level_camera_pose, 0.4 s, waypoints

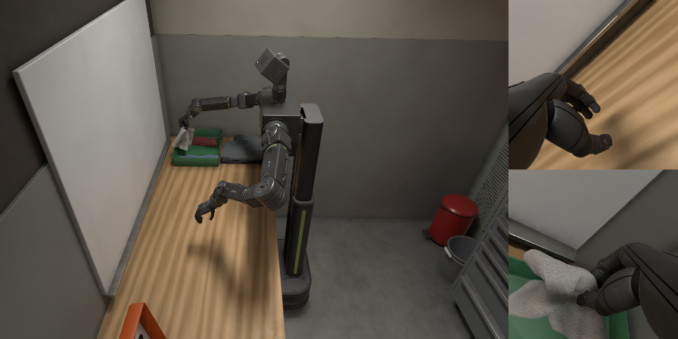R -419 1079 1898, 0 100 0, -94 0 35, 5, tips 15 29 105, 19 47 105, 7 46 106, -10 38 102, -23 41 92. L -193 1091 1112, 1 100 0, 100 -1 3, 30, tips 13 -18 104, 17 -61 105, 3 -61 105, -11 -61 102, -23 -62 92. Base. Camera 1254, 1 59 81, 100 -2 0
R395770725500600500406500535005t500500500i500500500m500500500r500500500l500500500 L452773528501600500600499503030t500500500i500500500m500500500r500500500l500500500 B500500500

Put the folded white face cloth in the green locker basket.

R394778725498600501405498531000t503540474i497479489m496486492r501497498l499499500 L452773528501600500600499503031t500501500
